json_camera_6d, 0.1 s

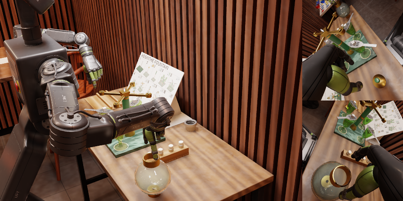R 2 163 1198, 7 89 44, -23 -42 88, 88, tips 15 -4 124, 23 98 126, 6 98 126, -10 41 66, -21 40 59. L -290 -83 1717, 7 90 43, -49 -34 80, 30, tips 15 -16 125, 15 -78 126, 7 -44 74, -10 -40 66, -21 -39 60. Base. Camera 858, -7 -90 -43
{"right": {"position": [0.002, 0.163, 1.198], "rotation": [-0.971, 0.161, -0.179, -0.231, -0.417, 0.879], "gripper": 0.088, "thumb": [0.015, -0.004, 0.124], "index": [0.023, 0.098, 0.126], "middle": [0.006, 0.098, 0.126], "ring": [-0.010, 0.041, 0.066], "little": [-0.021, 0.040, 0.059]}, "left": {"position": [-0.290, -0.083, 1.717], "rotation": [-0.870, 0.264, -0.416, -0.488, -0.344, 0.802], "gripper": 0.030, "thumb": [0.015, -0.016, 0.125], "index": [0.015, -0.078, 0.126], "middle": [0.007, -0.044, 0.074], "ring": [-0.010, -0.040, 0.066], "little": [-0.021, -0.039, 0.060]}, "base": [0.000, 0.000, 0.000]}

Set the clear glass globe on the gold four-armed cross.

{"right": {"position": [0.001, 0.176, 1.202], "rotation": [-0.971, 0.161, -0.179, -0.231, -0.418, 0.879], "gripper": 0.080, "thumb": [0.015, 0.001, 0.124], "index": [0.023, 0.094, 0.126], "middle": [0.006, 0.094, 0.126], "ring": [-0.010, 0.041, 0.066], "little": [-0.021, 0.040, 0.059]}, "left": {"position": [-0.290, -0.083, 1.717], "rotation": [-0.870, 0.263, -0.417, -0.488, -0.343, 0.802], "gripper": 0.030, "thumb": [0.015, -0.016, 0.125], "index": [0.015, -0.078, 0.126], "middle": [0.007, -0.044, 0.074], "ring": [-0.010, -0.040, 0.065], "little": [-0.021, -0.039, 0.059]}, "base": [0.000, 0.000, 0.000]}
